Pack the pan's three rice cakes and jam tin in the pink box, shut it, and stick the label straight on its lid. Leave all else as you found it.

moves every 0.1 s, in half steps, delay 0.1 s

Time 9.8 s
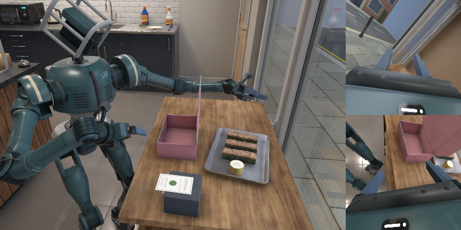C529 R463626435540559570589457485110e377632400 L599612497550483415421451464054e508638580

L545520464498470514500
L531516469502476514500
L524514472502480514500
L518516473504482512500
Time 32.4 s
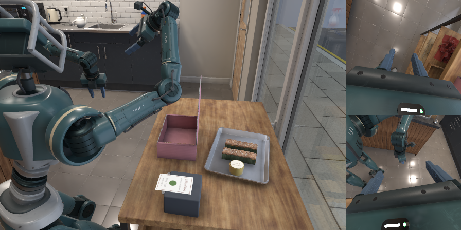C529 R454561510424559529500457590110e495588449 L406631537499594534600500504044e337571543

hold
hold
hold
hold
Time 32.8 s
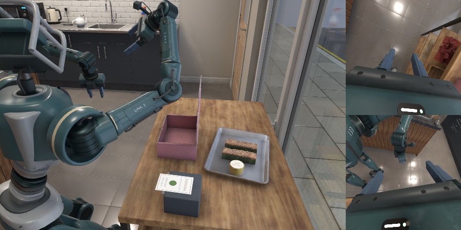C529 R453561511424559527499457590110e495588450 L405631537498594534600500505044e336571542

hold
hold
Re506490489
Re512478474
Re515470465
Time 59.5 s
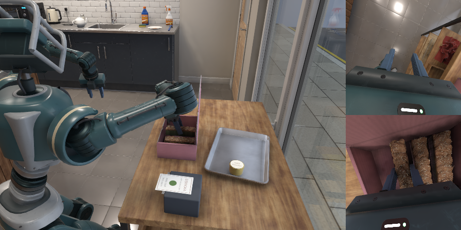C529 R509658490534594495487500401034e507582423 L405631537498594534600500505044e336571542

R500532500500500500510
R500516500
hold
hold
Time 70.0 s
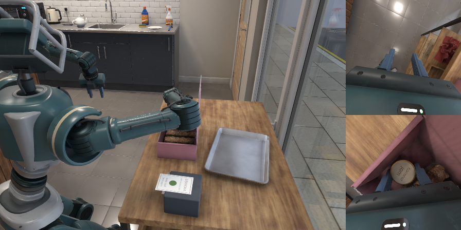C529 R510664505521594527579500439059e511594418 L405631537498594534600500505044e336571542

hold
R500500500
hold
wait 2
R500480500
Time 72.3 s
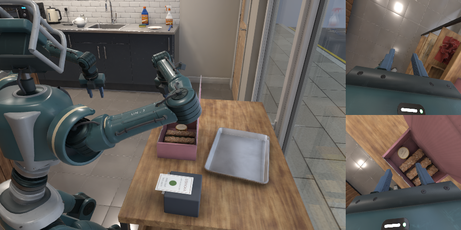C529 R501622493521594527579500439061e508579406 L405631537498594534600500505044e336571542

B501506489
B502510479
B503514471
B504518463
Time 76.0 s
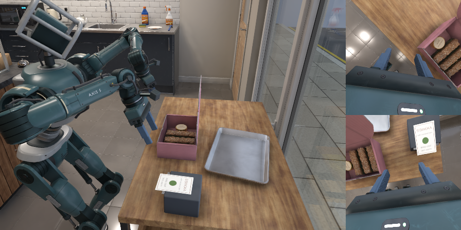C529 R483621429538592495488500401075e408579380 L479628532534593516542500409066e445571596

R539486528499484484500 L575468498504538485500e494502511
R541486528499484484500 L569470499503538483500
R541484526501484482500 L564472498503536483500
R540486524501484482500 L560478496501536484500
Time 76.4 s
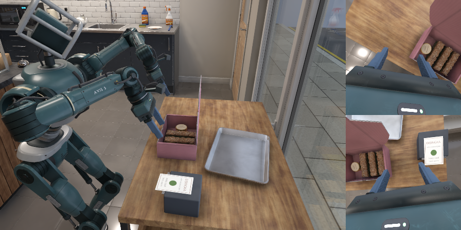C529 R491619434548588499499500400075e411579383 L495622532547588508517500401076e444572598

R540488520501484482500 L556482493499536484500
R540488520501484482500 L551484492499536484500
R538490520501484482500 L547486490497536484500
R537494516501484482500e504504501 L545490491497536484500
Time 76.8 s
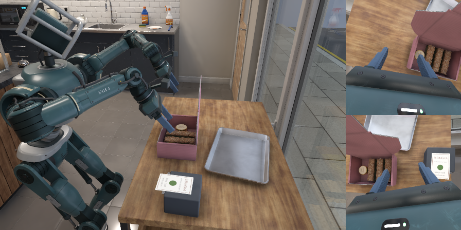C529 R499616439558581506511500401075e413580384 L506617531557582495491500400076e444576601

R537496514503484483500 L543494491495538485500
R534500513504488485500 L541498489494536485500
R530504511504490487500 L539502488494534485500e494518515
R526504510502492489500 L534508486494528487500e499516508
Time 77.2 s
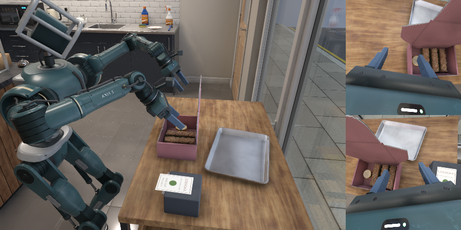C529 R507615442566573514521500402075e415582384 L516616529562575477466500406076e443581605

R521504507501494494500 L526508488496520490500
R513504504 L515506492497510496500
R504502501500498498500 L504502497
hold
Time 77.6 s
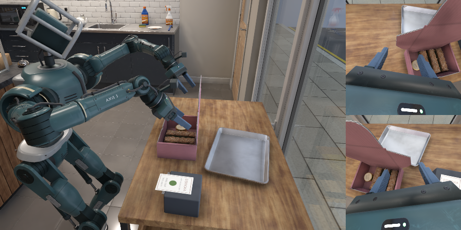C529 R511616444569570518526500403075e417584385 L521617527563570466452500412076e443583606

L498500500500500500500
R500504500 L502502500500502500500
R505514503500494500500 L511508492500508500500
R511528508500486500500 L522514484500516500500
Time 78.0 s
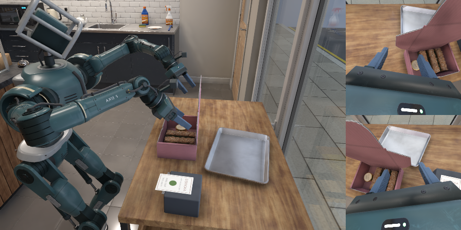C529 R511616444570569518526500403075e416584385 L521617527563570465451500413076e443584606

R522544513500482500500 L531524477500516500500
R531552517500484500500 L534532474500514500500
R537552518500490500500 L532538473
R537544518500498500500 L526536472500502500496
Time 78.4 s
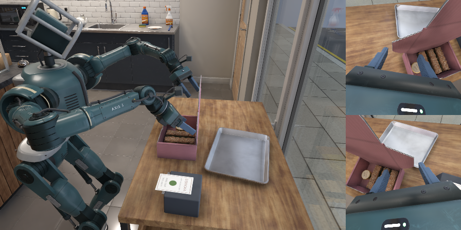C529 R515624446567569526536500407075e419588385 L527622523559570459443500418076e447586603

R522532521500506500500 L512530476500492500500
R501518520500514500492 L499518484500484498489
R482508517500522500500e506482511 L482510489500478500500
R473502519502528500487 L469504485498474500487e502480488
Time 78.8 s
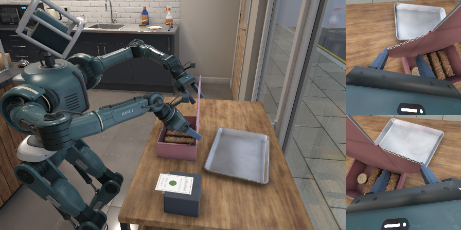C529 R520631450568570523533499405073e424591389 L531628519561570462447501415066e451588598

R470502525502532502500 L467504481498470500500e505476481
R472504529502534502490 L468504477500470500491
R477504524502534500500 L475502482500468500500
R480500526502534500495 L475498484500468500500
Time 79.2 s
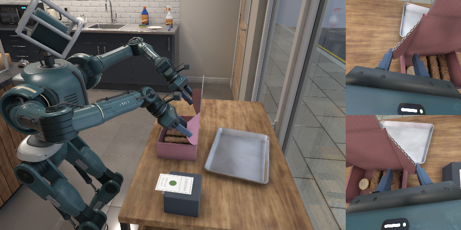C529 R514631453571570507510500401053e426587392 L525628517568569476466500406049e451583595

R483498523500528500500 L479496483500472500500
R489496520500520500500 L486496486500478500500
R494498511500512500500 L492496491
L497496496500496498500
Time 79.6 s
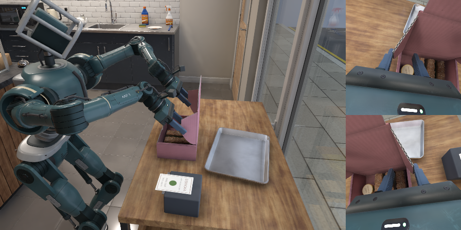C529 R511632457572569493490500400048e431584399 L521628514571570490485500401049e454581588

R500498500
R500498500502500500460 L498500498500500500460
R500498500502500500460 L498500498500500502460
R500500502500498500460 L498500498500500500460
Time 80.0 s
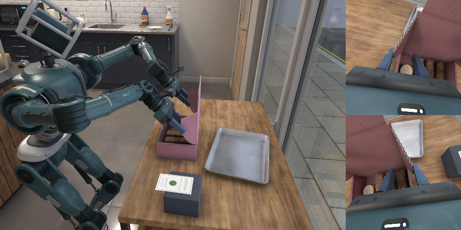C529 R511631457571569491488500401042e431584400 L521628513572569491487500401044e454581587

R500500500500500500466 L500502500500500500466
R500502500500500500500
L502502500
hold
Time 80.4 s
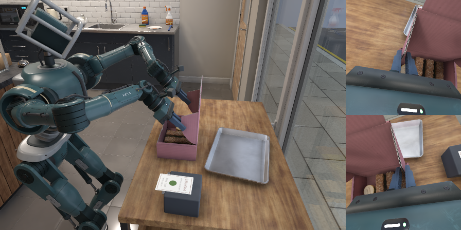C529 R511631457572569491488500401006e431584399 L520628513571569491487500401008e454581587

hold
hold
hold
R494506503499500492500 L496504503500500490500
R488510504499500482500 L490510504499500480500
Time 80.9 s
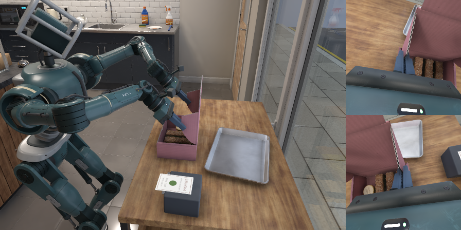C529 R511631457572569491488500401002e431584399 L520628513571569490487500401003e454581588

R482514503498500474500 L483514505498498472500
R482518503497500470500 L480516503497498470500
R482520501497500466500 L480520501497500466500
R482520501497500466500 L480520501497500466500
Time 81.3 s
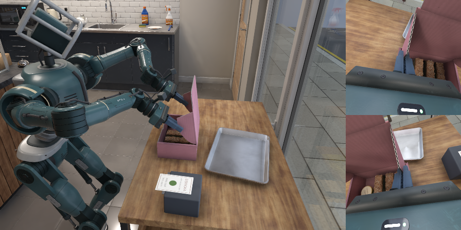C529 R508634458583555490488500401002e431587397 L517630514583555489487500401003e454584590

R482522501496500464500 L482522501497500466500e510530496
R484524503497500466500 L482522499497500466500e512532488
R484524503495500466500 L484524499497500466500
R486526502495500466500 L486524498497500466500
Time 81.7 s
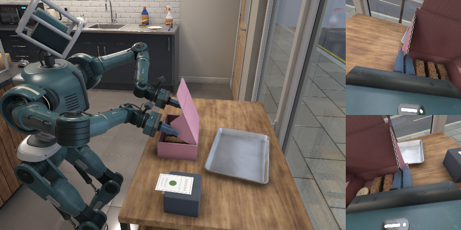C529 R504638458594531489488500401002e432595397 L513635514594531488488500401003e456591590

R486526502497500468500 L488526498497502468500
R488524502497500468500e515538518 L489524498497502468500
R490522502498500474500 L491522497498500474500
R494516503497498480500 L494516499499500482500
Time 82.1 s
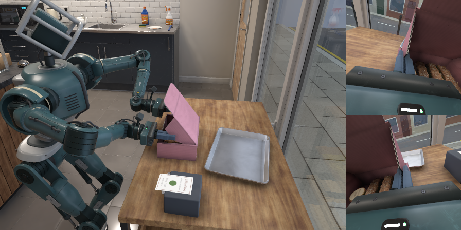C529 R501643458599507488488500401002e435604400 L511640515599507487487500401003e459601587

R496508503 L496508499501500492500
L500502498500502498500
hold
hold
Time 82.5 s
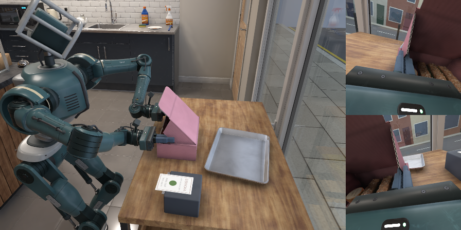C529 R501645459599497488488500401002e436608401 L510642515599497488487499401003e460605585

L500500498502500500518
hold
hold
hold
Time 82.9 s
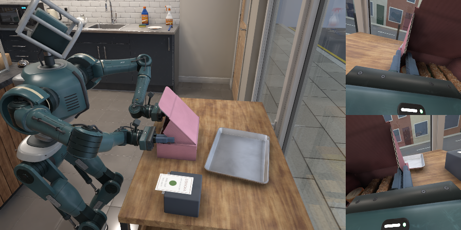C529 R501645459599497488488500401002e436608401 L510642514599497488488500401020e460605585

L498500500
L478500503e496510513
L455500507498500502500e491524522
L442498517495498507500
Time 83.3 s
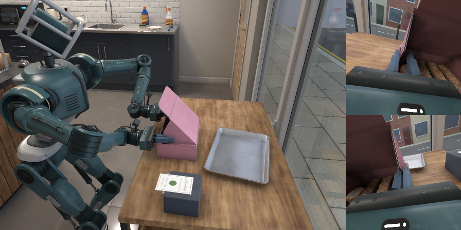C529 R501645459599498488488500401002e436608401 L507642515599498487487500401021e460606585

L441496524489498510500
L461490535484494517500
L482486541477492524500
L499480547474490526500
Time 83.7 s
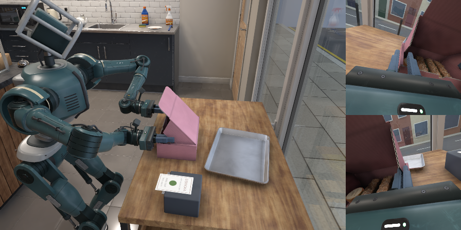C529 R501645459599498488488500401002e436608401 L497641520599506490491490401021e457608592

L506480548474488526500
L512478547476486526500
L514476546476486524500
L517474544476486524500
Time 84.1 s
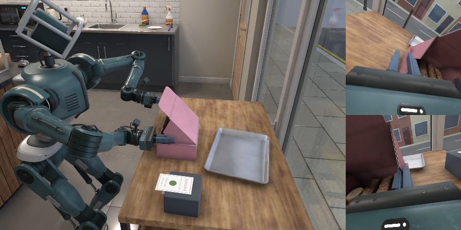C529 R501645459599498488488500401002e436608401 L498636530597524495503471404021e449605603

L521470543476484524540
L526466538476482524540
L529466532476482524540
L534464523476482524536e489468508
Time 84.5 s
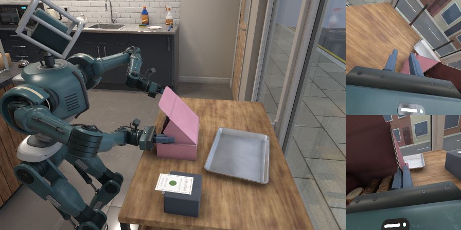C529 R501645459599498488488500401002e436608401 L503630538592540500519456412035e442600611

L535462515476484524500
L535458501476484524500
L534460486476484524500
L530462473476484524500
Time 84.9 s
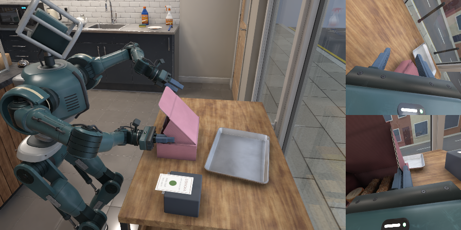C529 R501645459599498488488500401002e436608401 L510621540583556502538446424066e442594611

L524466462478484526500
L518466450478484528500
L515468443480484527500
L511472440480482527500
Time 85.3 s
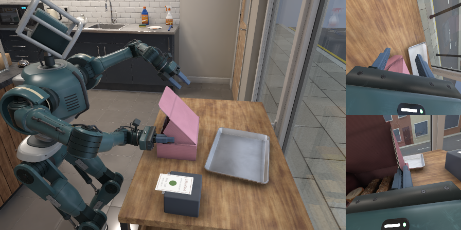C529 R501645459599498488488499401002e436608401 L515614531571571500556444439066e449589602

R500502502502500500500 L506474436480482527500
L499476433482482527500
L497478432484482527500
R500500500500498500500 L495480430486480529500e522474420
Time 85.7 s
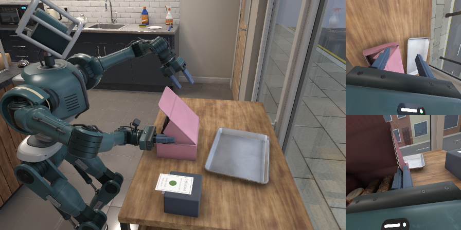C529 R501645459599497487487500401002e436608402 L515609518555584498574450455066e456584587

L493482432486478529500
L489482433488478528500
L487484433490478528500
L486486435495478529500
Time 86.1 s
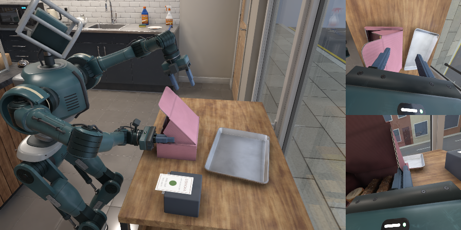C529 R501645459599498488488500401002e436608401 L514605503536593497589465471066e460580569

L484490440496478527500
L486494454497482521500
L491498467496486515500
L495500485
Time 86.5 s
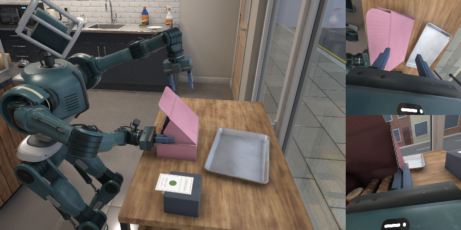C529 R501645459599497488488500401002e436608401 L510603492519598498597481485066e460578551

hold
L500500502500500500500
hold
hold
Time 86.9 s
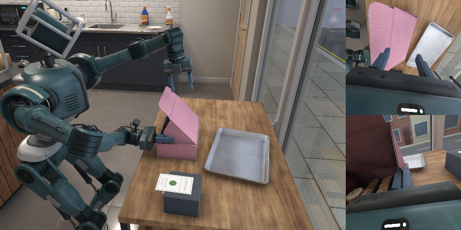C529 R501645459599498488488500401002e436608401 L510603491517599497598483487066e460578548

L484512499
L467526499
L460532500e506512538
L460530502
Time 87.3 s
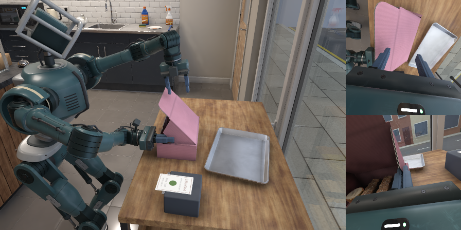C529 R501645459599498488488500401002e436608401 L506606491517598498598483487066e460579551

L464532502
L470538503
R500500500 L476544502
L484548503
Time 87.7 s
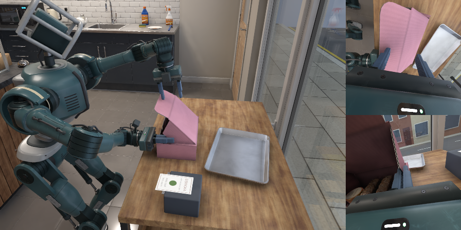C529 R500645459599497488488500401002e436608401 L499613491518598497598482488065e461582557

L494550501
L504550499
L512548498
L518544497500502500489
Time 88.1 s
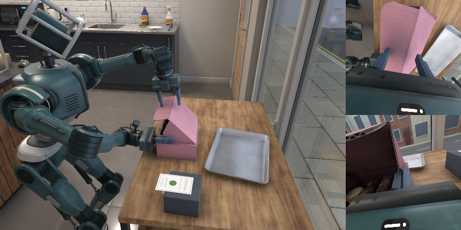C529 R500645459599497488488500401002e436608401 L499622491517598497598483488066e463587560

L520532497
L518520497500500500476
L518510497
L516508497
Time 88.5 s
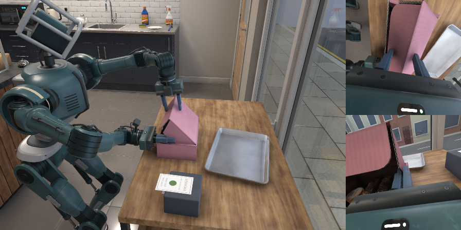C529 R501645459599498488488500401002e436608401 L502626491517599497598483487046e463590559

hold
hold
hold
hold
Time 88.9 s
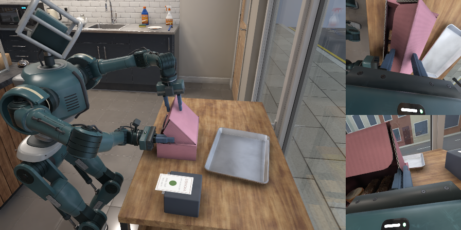C529 R501645459599498488488500401002e436608401 L503627490517599497598483487043e464590558

R500500502500500498512
hold
hold
hold
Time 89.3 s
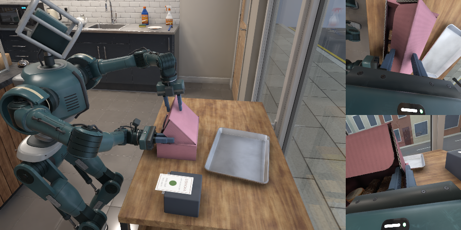C529 R501644459599497488488500401014e436608402 L503627490516599497598483487043e464590558

R500502498
R484502501
R464502504
R443500497
